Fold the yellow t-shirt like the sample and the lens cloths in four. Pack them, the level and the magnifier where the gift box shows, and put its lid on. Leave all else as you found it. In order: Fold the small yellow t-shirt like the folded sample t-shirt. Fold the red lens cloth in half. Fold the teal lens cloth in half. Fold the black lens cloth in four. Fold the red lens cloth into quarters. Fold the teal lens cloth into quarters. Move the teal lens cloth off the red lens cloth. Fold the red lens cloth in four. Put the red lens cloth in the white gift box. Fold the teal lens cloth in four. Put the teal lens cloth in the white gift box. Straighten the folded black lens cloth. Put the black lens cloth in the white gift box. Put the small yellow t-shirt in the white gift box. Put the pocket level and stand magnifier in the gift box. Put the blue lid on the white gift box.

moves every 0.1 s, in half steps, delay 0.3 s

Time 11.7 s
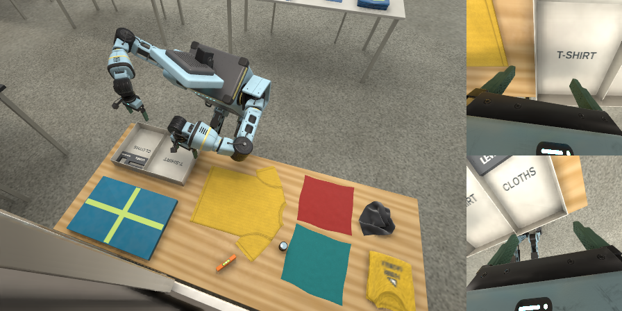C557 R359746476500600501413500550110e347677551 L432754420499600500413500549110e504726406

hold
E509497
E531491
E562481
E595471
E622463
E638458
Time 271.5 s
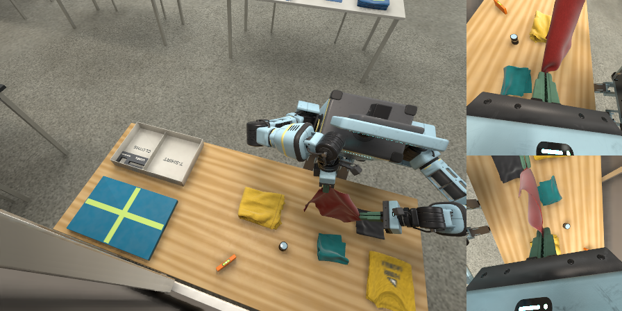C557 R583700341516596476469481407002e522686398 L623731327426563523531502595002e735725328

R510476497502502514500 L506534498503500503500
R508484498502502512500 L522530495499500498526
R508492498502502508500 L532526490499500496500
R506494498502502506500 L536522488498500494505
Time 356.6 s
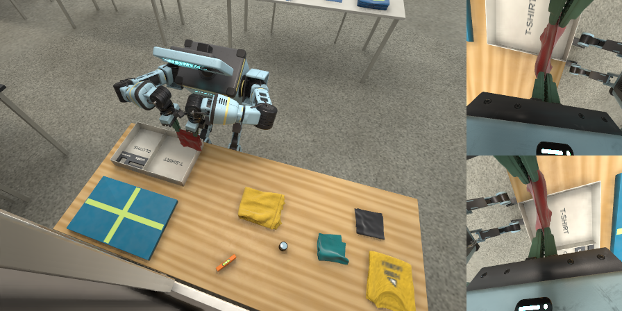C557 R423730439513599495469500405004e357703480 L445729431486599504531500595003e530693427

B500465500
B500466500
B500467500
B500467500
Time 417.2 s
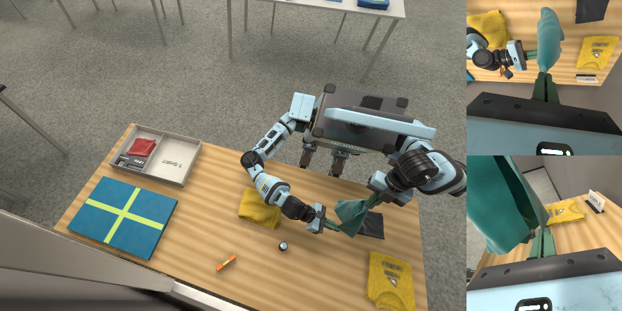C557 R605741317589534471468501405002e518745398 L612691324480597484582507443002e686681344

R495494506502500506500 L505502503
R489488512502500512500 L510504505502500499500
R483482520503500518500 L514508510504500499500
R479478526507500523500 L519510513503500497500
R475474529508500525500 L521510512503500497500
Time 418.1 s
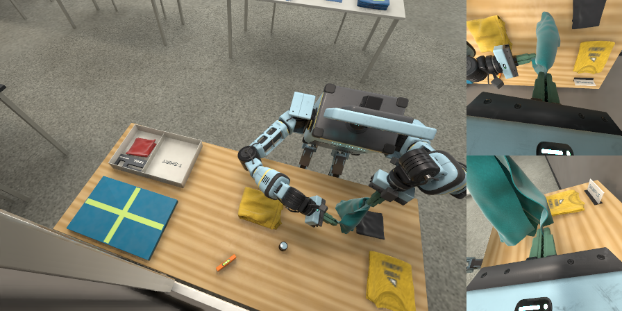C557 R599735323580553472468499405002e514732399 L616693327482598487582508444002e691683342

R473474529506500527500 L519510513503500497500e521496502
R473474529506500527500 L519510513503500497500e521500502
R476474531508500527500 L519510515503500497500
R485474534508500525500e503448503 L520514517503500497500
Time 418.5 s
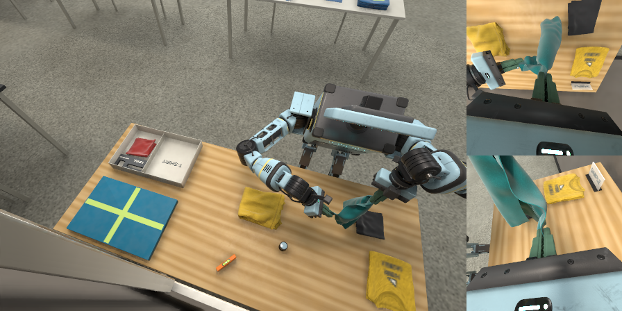C557 R594731329570567476469498405002e512724400 L620695330484598489582507444002e695682342

R495476539506500525500 L519518519503500497500
R499478542508502525500 L517520520503500497500
R500478542508502525500 L515520521503500497500
R500476540508500527500 L515520521503500497500
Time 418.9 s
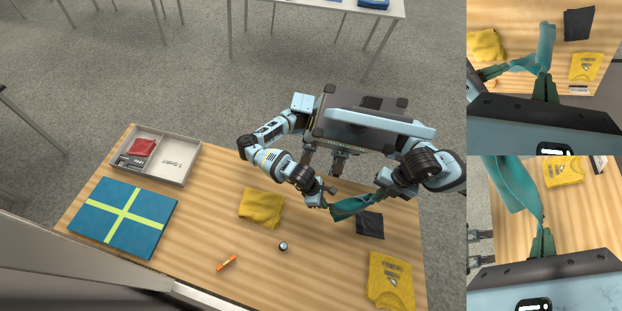C557 R589724337553582480469497405002e513710401 L625698334486599491583506444002e700683342

R500476542508500527500 L517520522505500496500
R499474542508500527500 L517520522
R499474542508500525500 L517520522504500499500
R499474542508500525500 L517520520505500496500
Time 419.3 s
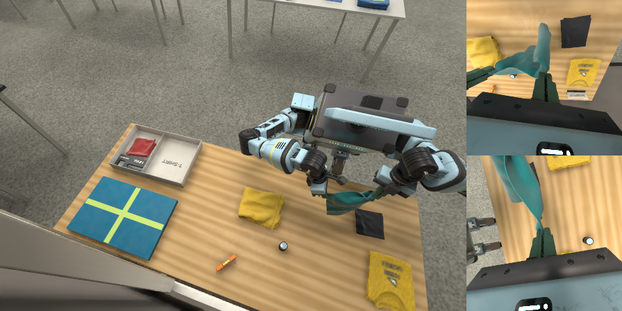C557 R588720345538591483468496405002e515703400 L628702337488599493583506445002e703684341

R498476540508500525500 L515520521
R500480534507500521500 L512516517503500497500
R499486523505502515500e514470504 L510510512
R500492513 L504506505
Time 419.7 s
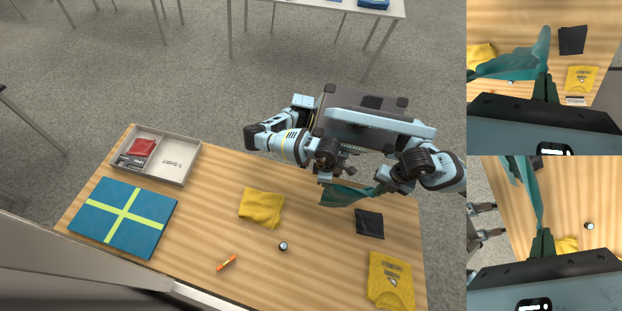C557 R588714354520597489469495405002e519694400 L632707342490599496583506445002e706687340

hold
hold
hold
hold
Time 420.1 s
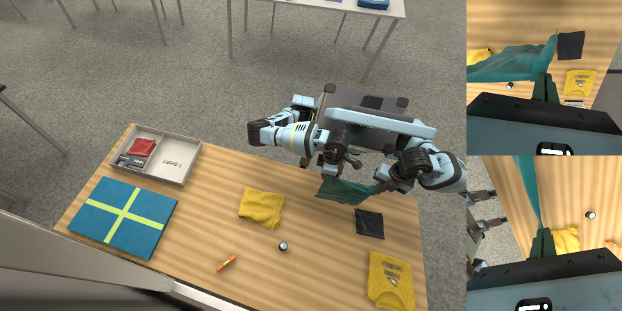C557 R588710360508599492469495405002e523688400 L634709345491600498583506445002e708688340

hold
hold
hold
hold
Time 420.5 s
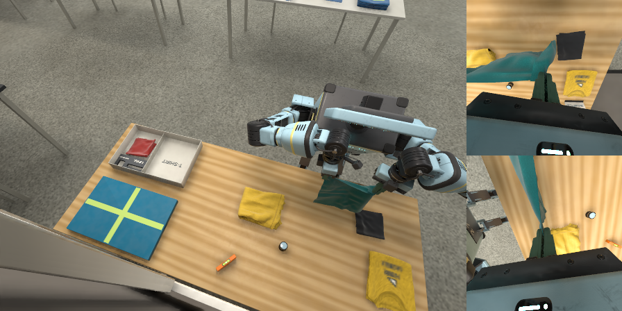C557 R588710360508599492469495405002e523688400 L634709345492600498583506445002e708688340

hold
hold
hold
hold
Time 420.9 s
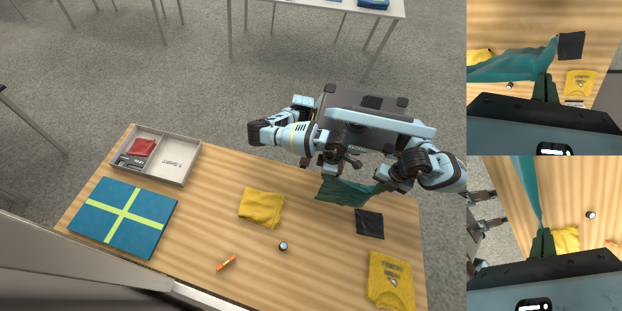C557 R588710360509599492469495405002e523688400 L634709345492600498583506445002e708688340

hold
hold
hold
hold
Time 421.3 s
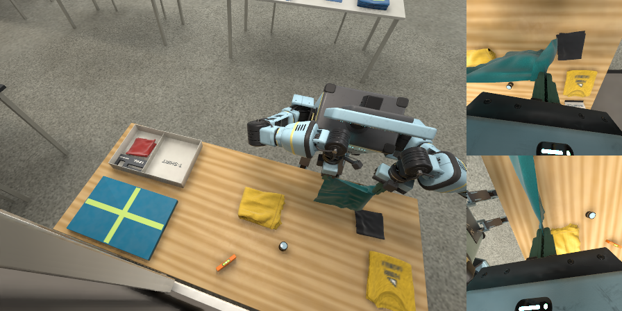C557 R588710360509599492469495405002e522688400 L634709345492600498583506445002e708688340

hold
hold
hold
hold
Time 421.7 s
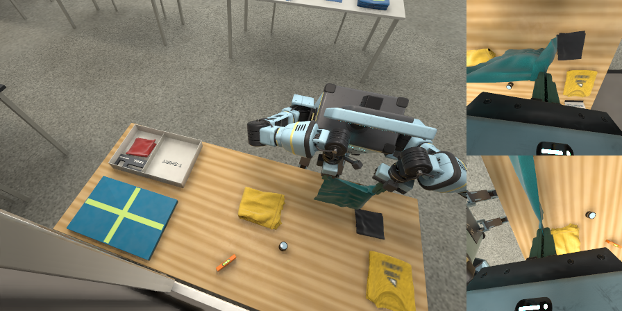C557 R588710360509599492469495405002e522688400 L634709345492600498583506445002e708688340

hold
hold
hold
hold
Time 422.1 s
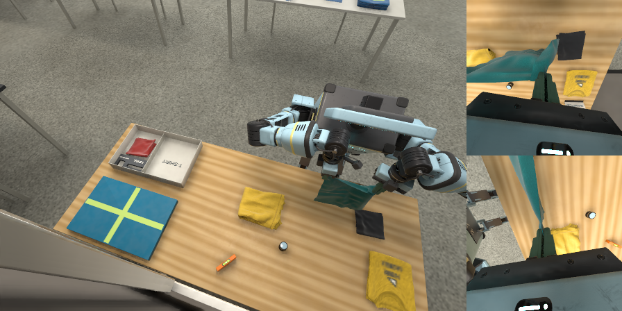C557 R588710360509599492469495405002e522688400 L634709345492600498583506445002e708688340

hold
hold
hold
hold
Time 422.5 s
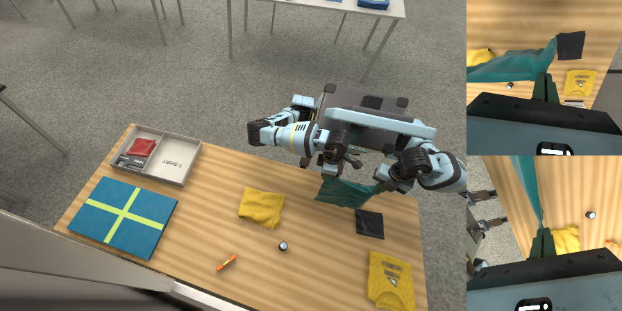C557 R588710360509599492469495405002e522688400 L634709345492600498583506445002e708688340

hold
hold
hold
hold
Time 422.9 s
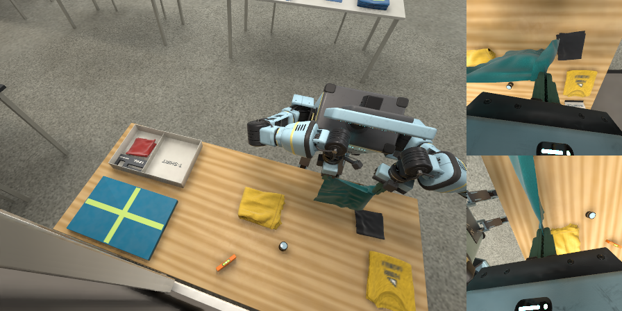C557 R588710360509599492469495405002e522688400 L634709345492600498583506445002e708688340

hold
hold
R499504511 L501504510500498500500
R498508521503500501500 L503508524501496497500e506492505
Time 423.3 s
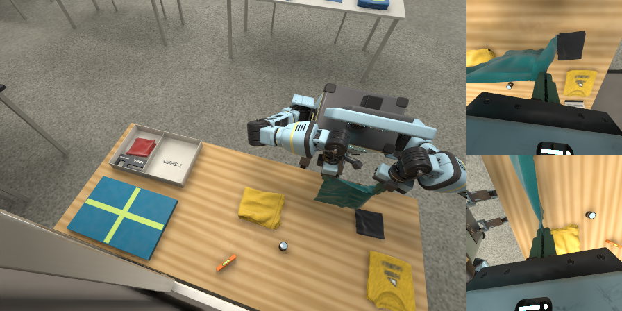C557 R588710360509599492469495405002e523688400 L634709345492600498583506445002e708688340

R498512534505500503500 L503510537503492497500
R499514544505500503500 L502512547503490497500
R500514546505500503500 L501516552503490497500
R500516548505500503500 L502516552503488497500
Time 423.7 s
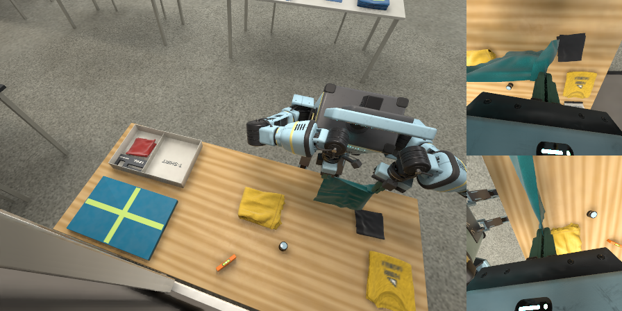C557 R588712363508599493469496405002e521688401 L634711348493600498585505447002e708687340

R498516549505498503500 L501516550504488499500
R499518544505498503500 L502516547504490499500e499492504
R501530531e488506510 L504530534503494497500e503498501
R501542516e489512505 L503544518e505512494
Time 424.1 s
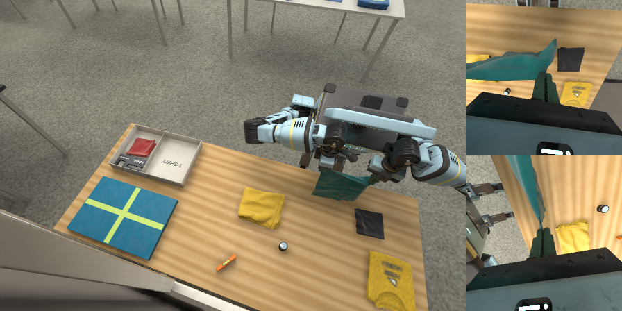C557 R588715373506600496469498405002e518689404 L634714359494600500589505455002e708686341

R497548497504500499500e489522499 L499548498e505524490
R495548483506502498500 L495548485504500499500e503526489
R492544475506500498500 L492546475e502530487
R492544473506500498500 L492544473504500499500e500530487
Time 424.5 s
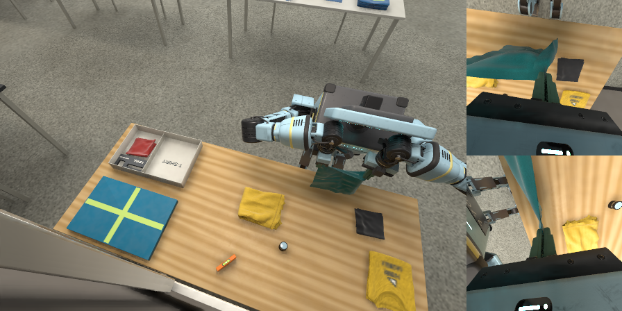C557 R588721379505600498469500405002e516691405 L635720366495600501591505458002e708687341

R490542469506500498500 L491542471504500499500
R488538468506500498500 L490538468504500499500
R487536466506500498500 L489536466
R489536466506500498500 L489536466504500499500
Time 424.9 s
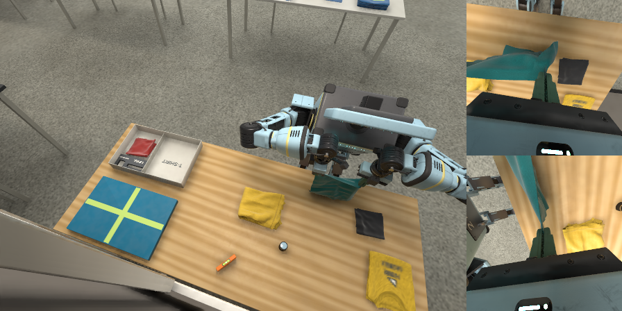C557 R587731374506600503469505405002e515697403 L633730361496600504591505458002e708693338

R489536466506500498500 L489538466
R489536464506500498500 L489538466503498497500
R489538466506500498500 L489536466
R487538466506500498500 L489536466502500499500
